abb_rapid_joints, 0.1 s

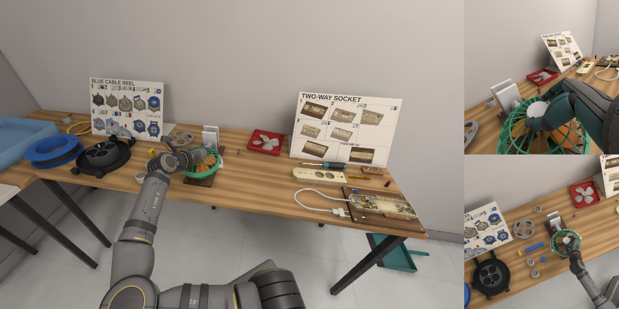R joints -73 83 -100 101 46 45 107, 580 -30 133, 79 -21 -57, -25 -97 1, 23, tips 14 12 105, 12 59 105, 5 38 53. Torso joints 418. Base. Camera 15 120 599, 68 -35 -64, -46 -89 0
MoveAbsJ [-72.7,83.3,-100.5,101.3,45.6,44.5,107.3], vmax, fine, tool0;
g_MoveTo 23.3;
Set_thumb [14.4,12.4,104.7];
Set_index [12.3,58.7,105.0];
Set_middle [5.2,37.9,52.7];
Set_torso [417.7];
Set_base [0.0,0.0,0.0];

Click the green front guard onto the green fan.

MoveAbsJ [-72.5,82.8,-100.6,101.1,45.5,44.9,107.1], vmax, fine, tool0;
g_MoveTo 8.0;
Set_thumb [14.3,38.5,98.6];
Set_index [15.9,35.1,97.1];
Set_middle [5.2,37.4,53.4];
